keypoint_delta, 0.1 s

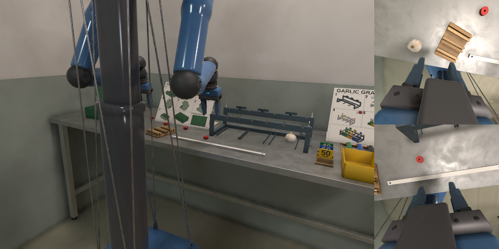R 115 267 1144, 9 98 19, 89 0 -46, 55. L -220 269 1321, 10 98 18, 88 0 -47, 55. Base. Camera 435, 0 27 96, 100 -1 0

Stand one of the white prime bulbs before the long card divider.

R499500500501500501501500501 L499500500501500501501500501 B501456498
